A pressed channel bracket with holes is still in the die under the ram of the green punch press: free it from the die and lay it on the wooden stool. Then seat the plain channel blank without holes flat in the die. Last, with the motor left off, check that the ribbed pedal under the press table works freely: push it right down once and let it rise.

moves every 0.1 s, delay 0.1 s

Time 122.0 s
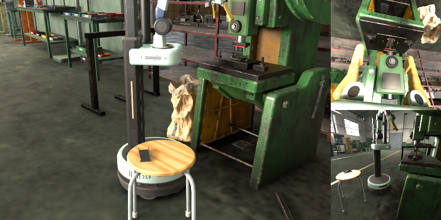C521 R573529653538587531448492585100e500481644

hold
R501501498499500500500
R503505493495498498500
R508512483489495496500
R513519472482492495500
R518523462474487493500
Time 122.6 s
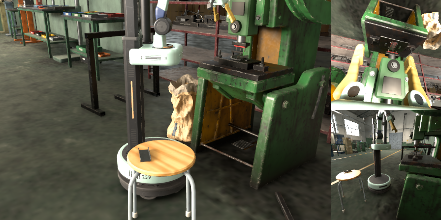C521 R575532648540589524444503583100e501481643

R521525455466481492500
R524524451460474491500
R528521453455466492500
R531518462452457493500
R533515476451450495500
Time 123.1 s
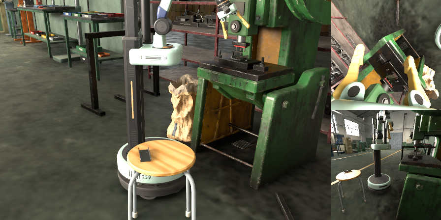C521 R588545625550585485420553528100e508482642

R533515495452444496500
R530517515454439497500
R523522534459436497500
R511526550466435497500
R498529559473437497500
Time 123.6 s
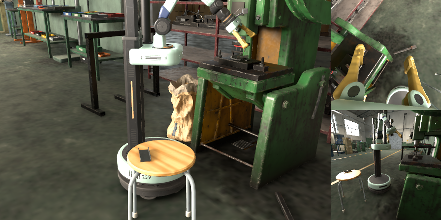C521 R603555630573568491461530413100e517485641

R485529562480442497500
R476527558486448498500
R472523550491456498500
R472517539496466498500
R478511526499477499500
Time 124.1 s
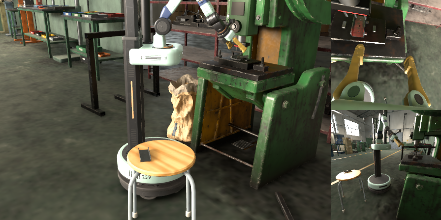C521 R594568659564568537549501413100e524489641

R487506513500487500500
R495502505
hold
hold
hold
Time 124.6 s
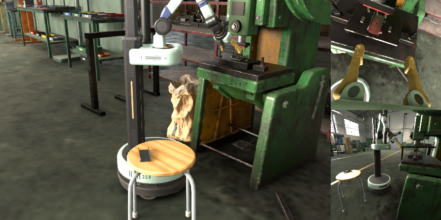C521 R589570664557568546563500422100e525489641

R500501506500501500476
R499502515501501499500
R498504529502502498500
R499507539502503497500
R506511540501503498500
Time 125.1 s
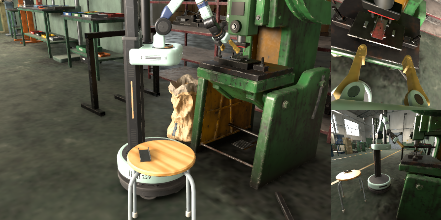C521 R589572673560566546561500420079e526490644

R513515536501502499500
R519516529501501499500
R522515523
R521512517
R518509512
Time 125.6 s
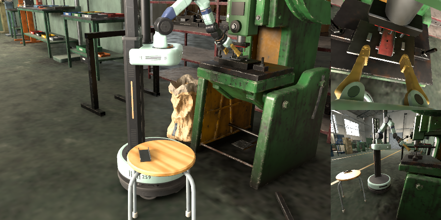C521 R598580689562565544558500419076e534497655

R515507510
R513506509
R509505506
R506503504
R503501502
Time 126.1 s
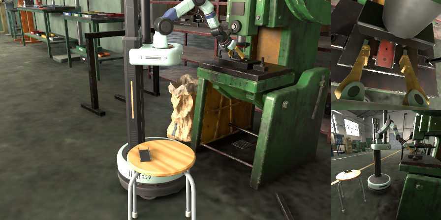C521 R604583693562565544558500419076e539504658

hold
hold
R500500499500500500460
R500500499500500500460
R500500500500500500460
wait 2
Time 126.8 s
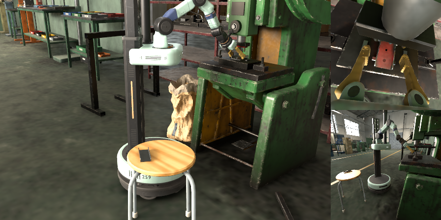C521 R605583694562565544558500419068e539505658

R500500500500500500460
R500500500500500500490
R500500500500500500490
R500500500500500500490
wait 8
R499498499
R497496497
R492493493
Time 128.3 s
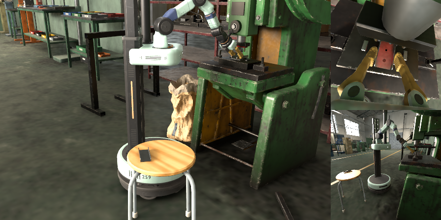C521 R605583694562565544558500419042e539504658

R485492489
R477492483
R472493477500501500500
R474494470500503500500
R480496463500505501500
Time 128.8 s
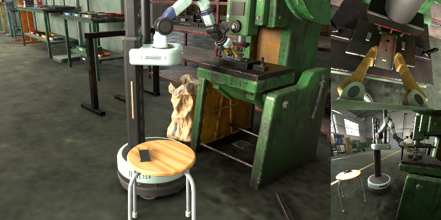C521 R595580687563564544558500418042e534497654

R492498454500509502500
R502500447499513502500
R507502443498515502500
R507503441498516502500
R504504441499517502500
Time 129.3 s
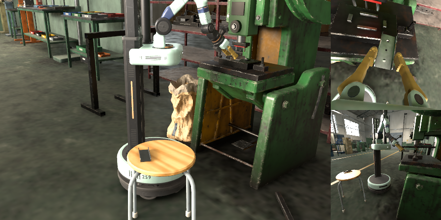C521 R591579662567566533543501410042e530493643

R500505440499517502500
R496505440498517502500
R493505441498517502500
R488506442499517502500
R485506442499517502500
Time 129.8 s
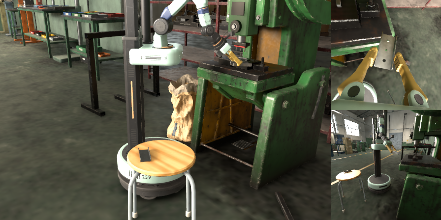C521 R590581632571569512516501401042e529494632

R481505443499517502500
R477505444499518501500
R473505446499518501500
R470506448499517502500
R467506451499517502500
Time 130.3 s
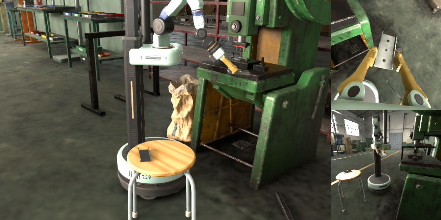C521 R579584603570571490486501401042e524495620

R464506453500518501500
R461506456500518501500
R458505458499518501500
R455505461499518501500
R452506464499518500500
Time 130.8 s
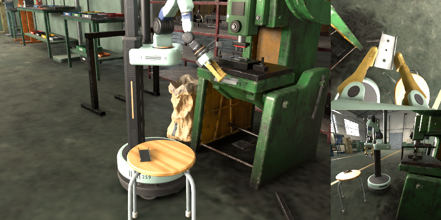C521 R559588579563572470457501410042e514497611

R450506468499518500500
R448506471499518500500
R446506475499518500500
R444506478499518500500
R443506483499518501500
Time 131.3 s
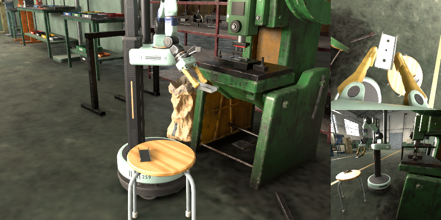C521 R533591564552571452431501427042e501499604

R443505487499518501500
R444505491499518500500
R448505494499517500500
R461504496499513500500
R475503498500508501500
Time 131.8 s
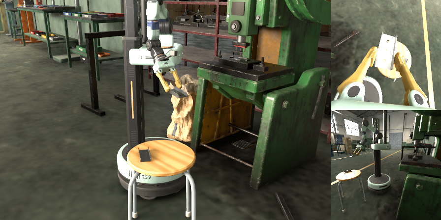C521 R504594558535569437413501452042e485502602

R488501499500504501500
hold
R499500500
hold
hold
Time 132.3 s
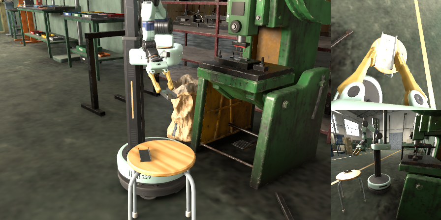C521 R497595558530570435409500458042e482503603

R500501500
R500505500e500506500
R500511500e500512501
R500517500e500518501
R500522500e499523499
R500527500e498527496
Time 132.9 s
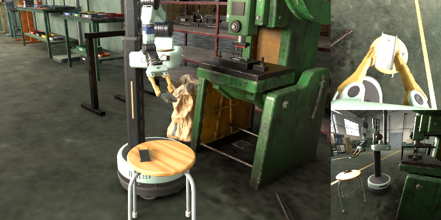C521 R497599558530570435409500458042e481508603

R500525501e499525497
R500520501e500520500
R500518500e500519501
R500518500e500519501
R500520500e500520500
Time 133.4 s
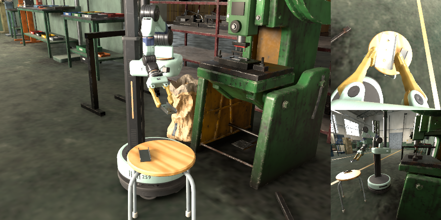C521 R497612558530569435409500458042e481520602

R500521500e500521500
R500521500e500521500
R500520500e500520501
R500520500e500521501
R500520500e500521501
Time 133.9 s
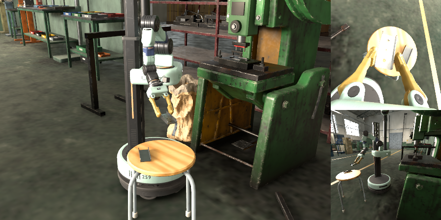C521 R497623558530570435409500458042e481531602

R500521501e500521500
R500520501e499521500
R500518500e500519501
R500514500e501515504
R500508500e501510504
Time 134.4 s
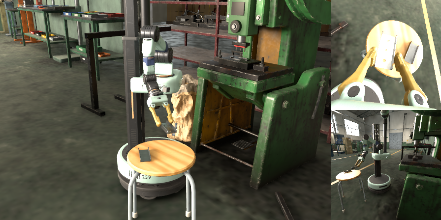C521 R497633558530569435409500458042e481542602

hold
hold
hold
hold
R502505496499500499500
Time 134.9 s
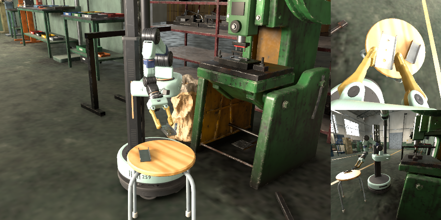C521 R497636558530570435409500458042e482544603

R504511490498500499500
R508519482497500499500
R510525477496501499500
R510527478497501498500
R508525483498500499500
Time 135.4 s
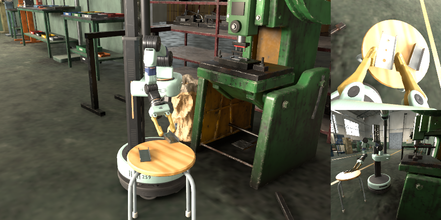C521 R500643551531566432409500459042e483553596

R504520490498500500500
R502515495
R501509498
R500504499
R500501500
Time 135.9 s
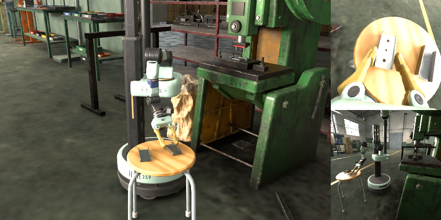C521 R502653545532564430409500459042e485565592

hold
hold
R500501500500500500521
hold
hold
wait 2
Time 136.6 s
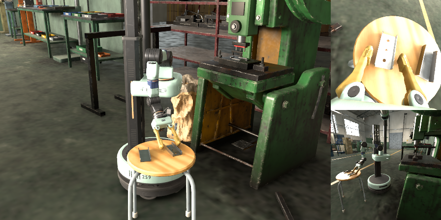C521 R502653545532564430409500459064e485565592

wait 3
R499497502501500500510
R498493503
R495488504501501500500
R491484503501502500500
R482483498500505500500
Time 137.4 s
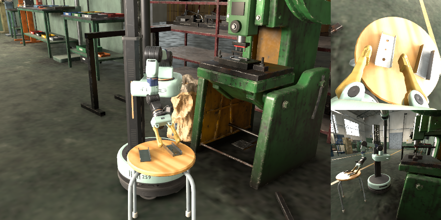C521 R501651546531565431409500459074e484562593

R473485491500507500500
R466488486500510500500
R461492483500512500500
R461497482499512500500
R464500483499511501500
